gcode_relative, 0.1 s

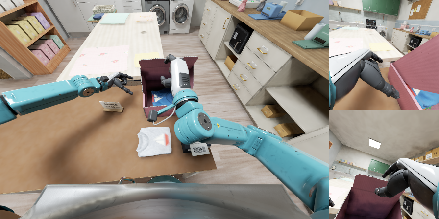R 463 -2 1139, 81 38 -45, 55 -22 81, 25, tips 15 19 125, 15 74 125, 7 44 74. L 599 184 952, 15 -73 -66, -99 -14 -7, 71, tips 15 12 123, 15 -104 124, 6 -43 74. Base. Head 0 54. Camera 137 0 1364, 58 0 -81, 0 -100 0

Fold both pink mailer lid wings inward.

T1 G91 G1 X3.2 Y3.9 Z2.0 A-0.9 B-0.5 C0.2 S24.8
T2 G91 G1 X3.6 Y-1.8 Z-1.3 A0.5 B0.3 C-1.2 S71.0
